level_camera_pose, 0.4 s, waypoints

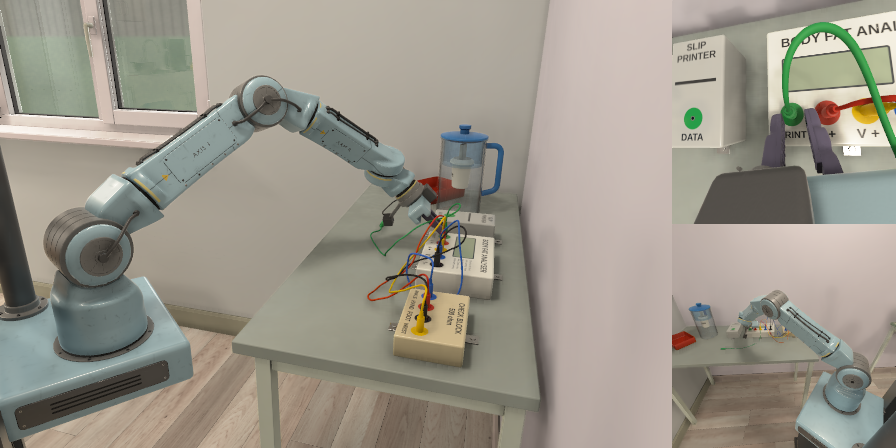R 245 411 1100, 69 71 -11, -17 2 -98, 21. Base. Camera 1268, 0 35 94, 100 0 0
R561603525569571489483502402021 B500500500

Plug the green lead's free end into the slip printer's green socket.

R545588531558581494463519409021
